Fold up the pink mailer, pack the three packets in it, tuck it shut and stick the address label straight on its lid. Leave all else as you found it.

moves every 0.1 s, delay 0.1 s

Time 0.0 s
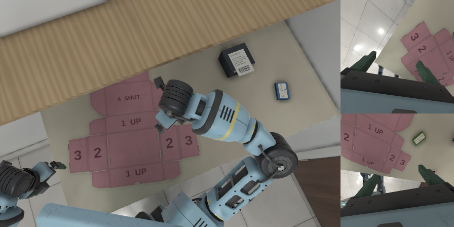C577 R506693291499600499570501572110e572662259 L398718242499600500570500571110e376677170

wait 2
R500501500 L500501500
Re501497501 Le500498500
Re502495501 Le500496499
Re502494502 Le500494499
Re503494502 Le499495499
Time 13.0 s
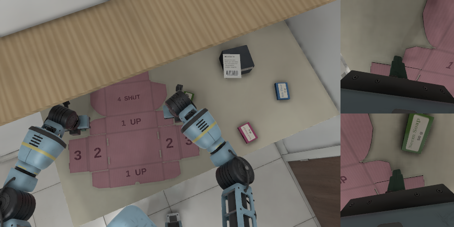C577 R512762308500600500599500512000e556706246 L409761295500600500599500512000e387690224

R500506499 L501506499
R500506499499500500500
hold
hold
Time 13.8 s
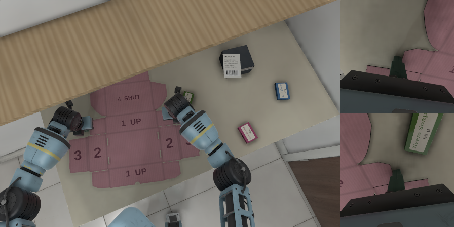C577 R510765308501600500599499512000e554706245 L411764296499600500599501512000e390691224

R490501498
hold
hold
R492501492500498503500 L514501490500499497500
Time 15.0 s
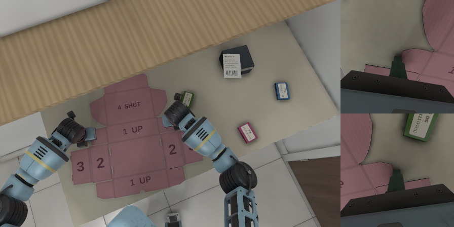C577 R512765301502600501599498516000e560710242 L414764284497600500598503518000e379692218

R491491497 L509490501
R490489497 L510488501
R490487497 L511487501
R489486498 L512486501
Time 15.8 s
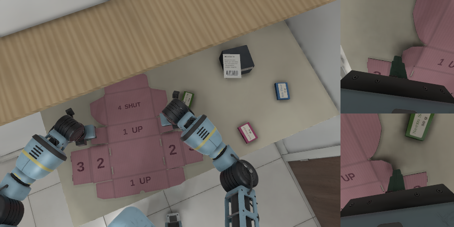C577 R510756301502600501599498516000e560707244 L417755284498600500598502517000e379688220

R506513501 L494512498
R511517502499499505500 L489517497501500495500
R510515501498500509500 L490515497502500492500
R507515500498500511500 L493515498502500489500
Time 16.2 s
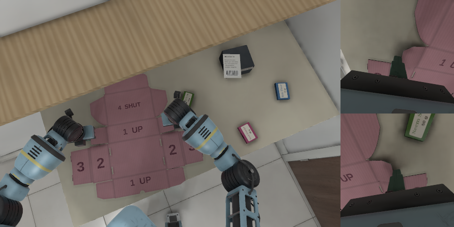C577 R511759301499600500598501517000e562708243 L415758284501600500599499517000e377689218

R502516500498500511500 L498516500502500489500
R496512500 L504512501501500493500
R491502499499500502500 L508502501
R487488497500500500500 L513488502500500500500
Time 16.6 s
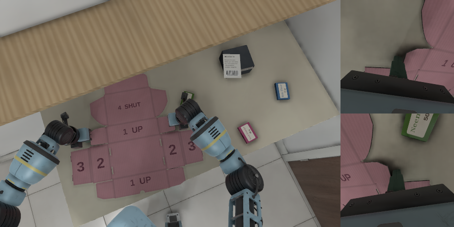C577 R512765301485599498597515517000e565711240 L415764284515599502597484517000e374693214

R485477497501500499500 L516477503500500502500
R478475496501500497500 L523474504500500503500
R474479495501500496500 L527478505499500504500
R469484494500500499500 L532485505499500501500e516492515
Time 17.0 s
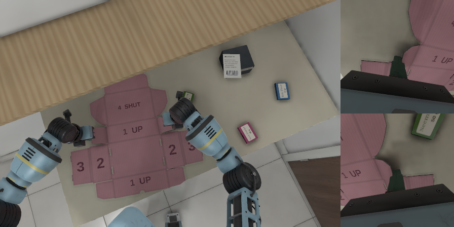C577 R505755300488599499598512517000e560708243 L421754285512599502598488517000e378689219

R468489494499500503500 L532490506500500497500e514495511
R467497493498500507500 L533498506502500493500
R467505493498500510500 L533506506502500490500
R470516494498500511500 L529516505502500489500
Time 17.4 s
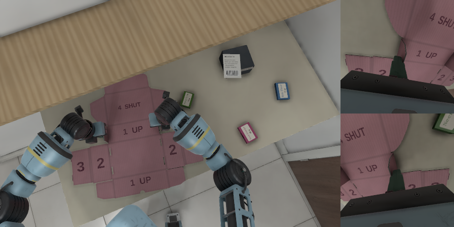C577 R493752298484599497597516517000e554708244 L433751287516599503597484517000e382689222

R475522496498500510500 L524521505502500490500
R484522497499500507500 L516522503501500493500
R491520498500500504500 L510520501501500496500
R496512499 L504512500
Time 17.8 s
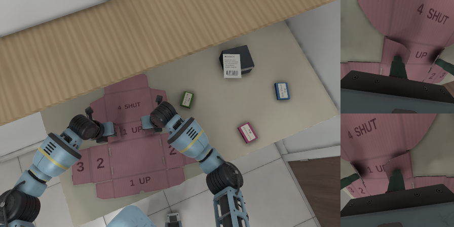C577 R482760296471595495594530516000e549713241 L444759289529596504594471516000e388696222

hold
hold
R515483503501500495500e511490507 L485483497499500505500
R532466505502500490519 L469466494498500510519
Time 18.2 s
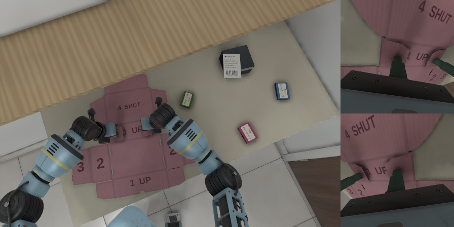C577 R482763296470595495594531516000e549714241 L445762289530595505594469516000e389697221

R544468506502500488500 L457468490498500512500
R548484501502500487539 L455484484497500513536e474482492
R547494497502500489500 L457494480497500511500e473487488
R542499491501500493532 L464498477498500507527e474493484
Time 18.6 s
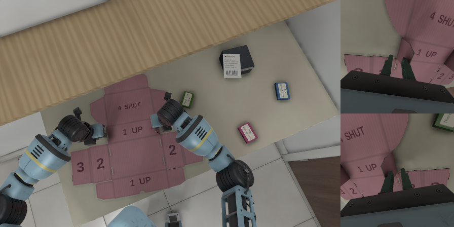C577 R498752297486599498598514517028e559708243 L429751284514599503598486517032e378689219

R537503484 L471502472499500504500e472498478
R533504479500500499526 L477504469500500501526e472500475
R532506476 L479506467e472501472
R530506476499500501516 L480506467500500499517e474500471
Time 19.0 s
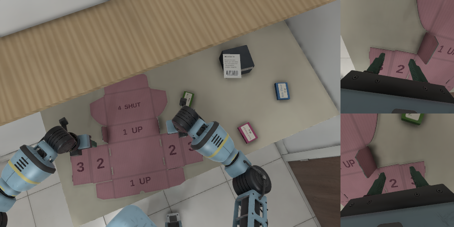C577 R517752289493600499598507517079e577710236 L414752271508600501598492517079e363687207

R528515474 L482514465e477502470
R525523473 L486523465
R516527480 L493528476
R505525490 L499525489
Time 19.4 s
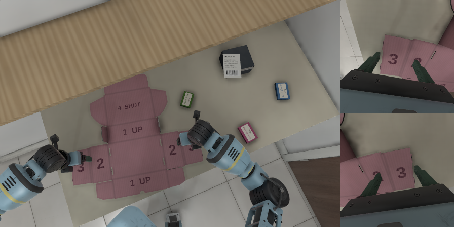C577 R528760278492600499598508517090e589712226 L407759256508600501598491517090e356690196

R500516497500500500500 L501515497
hold
R500505500
hold
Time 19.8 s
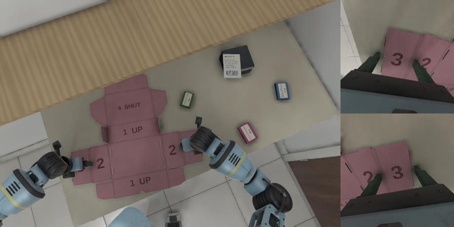C577 R528764276492600499598508517090e589713225 L407763255508600502598492517090e356691196

R499504500 L501503500
R492503498 L508503502
R485502497 L515502503
R483501497 L517501503
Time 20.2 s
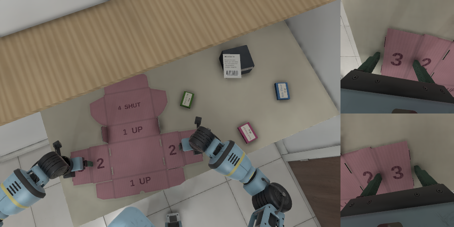C577 R527764276494600499598506517091e587714225 L409763255507600501598493517091e357692198

R489500499 L510500502
L510499502
hold
hold
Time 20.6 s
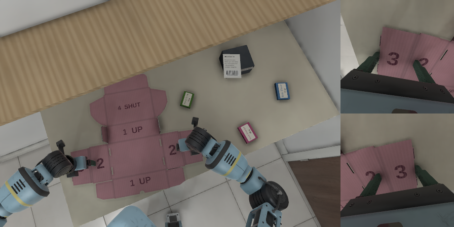C577 R526764276495600499598505517092e586714226 L410764255505600501598495518092e358692198

R491498498 L510498502
R491496498 L511496502
R490493498 L512492502
R489491497 L512489502
R488488497 L512487503
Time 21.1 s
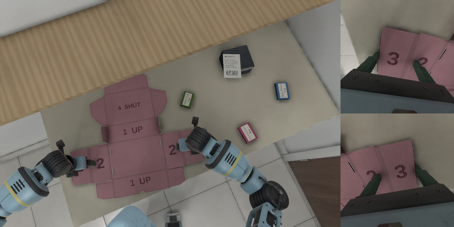C577 R526762276495600499598505517093e586714226 L410762255505600501598495518093e358691199

R487486497 L514485503
R485484497 L516483503
R483483497 L518483503
R481484496 L520484503e503494508
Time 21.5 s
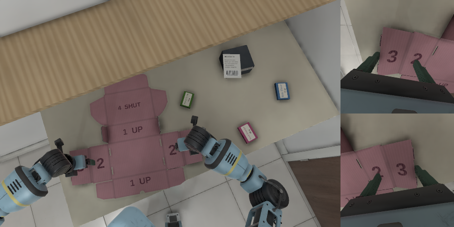C577 R524755275495600499598505517092e585712228 L413754256505600501598495518092e358689200

R480487496 L521486504
R480490496 L521490504
R483495497 L518495503
R498505500 L503504500
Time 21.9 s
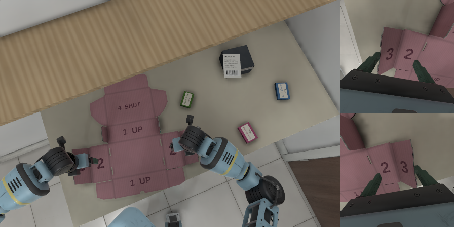C577 R519749274495600499598505517091e582711231 L417748257505600501598495518092e359686203

R514514503 L486514497
R523516505 L476517495
R525511505 L475512495
R518505503 L482505497
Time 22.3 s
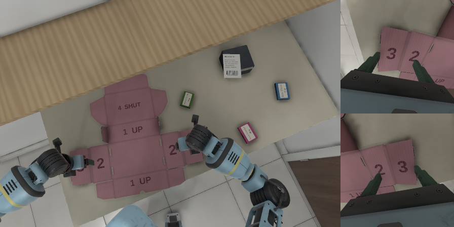C577 R526754276493600499598508517090e586711228 L411753255507600501598492517090e356687199

hold
hold
hold
R491496491500500500480 L511497495500500500480
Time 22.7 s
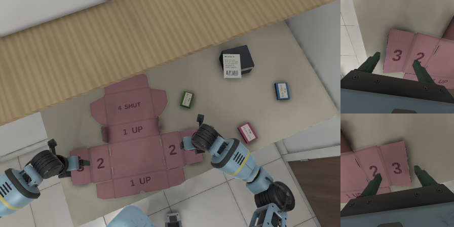C577 R529754276492600499598509517090e590711226 L408754255508600501598492517090e354687196

R484492482500500500460 L522493489500500500460
R482492478e497502501 L525491486
R486494477500501500461 L521493484500500501460
R493498475500501498500 L516498479500500502500e500499501
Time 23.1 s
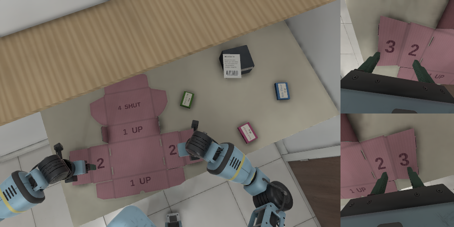C577 R522752269492600499598508517047e589712226 L416751250508600501598492517090e355688197

R499502471501500497470 L511502473499500503460
R504504469501500496500 L507505470499500504460
R505507469500500496485 L506508469499500504460
R506518470500500497500 L505518469499500504460
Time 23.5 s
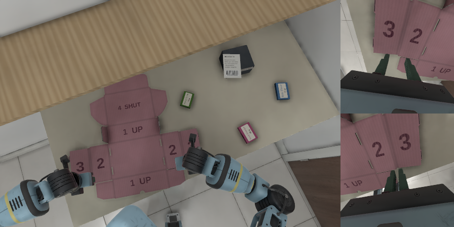C577 R522752256497600500599503517003e591713223 L420752238503600501598497517036e355688196

R506528472500500498500 L504528472499500503472
R503531481 L504531481
R500527491 L503527491
R499515497 L501515498
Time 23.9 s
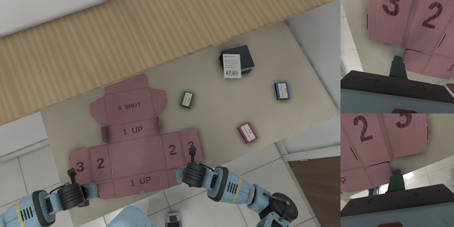C577 R524764246500600500599500517000e594716216 L422763228500600500599500517000e355694193

R500505500 L500505500
hold
hold
R493503499 L507503501e505501507
R487502497500500500500 L513503503
